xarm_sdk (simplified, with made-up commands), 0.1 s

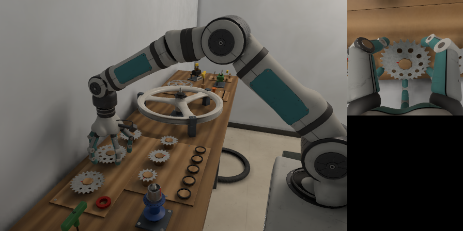R 701 -1 36, 0 0 -100, 77 64 0, 112, tips 0 -66 146, 61 -20 146, 37 51 146, -37 51 146, -61 -20 146. Camera 200 604 553, 35 -83 -44, -91 -40 2
arm.set_servo_cartesian([700.8, -0.5, 36.1, -179.9, 0.3, 129.9])
arm.set_gripper_position(603)
arm.move_thumb(0.0, -65.6, 146.3)
arm.move_index(61.0, -20.2, 146.3)
arm.move_middle(37.4, 51.3, 146.3)
arm.move_ring(-37.4, 50.9, 146.4)
arm.move_little(-60.8, -20.3, 146.4)

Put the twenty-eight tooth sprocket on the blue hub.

arm.set_servo_cartesian([700.8, 0.5, 40.0, -180.0, 0.3, 129.9])
arm.set_gripper_position(522)
arm.move_thumb(0.0, -63.0, 146.4)
arm.move_index(55.0, -18.0, 146.4)
arm.move_middle(34.0, 46.6, 146.3)
arm.move_ring(-34.0, 46.3, 146.3)
arm.move_little(-55.7, -18.2, 146.4)
